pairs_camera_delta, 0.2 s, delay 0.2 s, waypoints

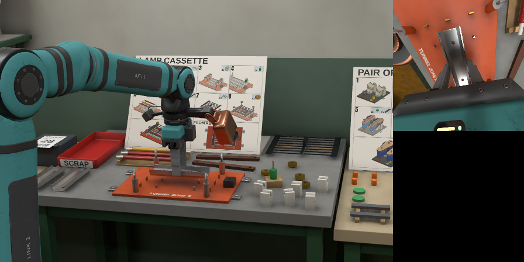R -44 95 1637, 5 96 28, 27 -28 92, 40. Camera 598, -4 -96 -28

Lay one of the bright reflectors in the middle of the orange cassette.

position x=+1 y=+11 z=+4 rotation rx=-0.2 ry=-0.4 rz=-0.2 grip=-10
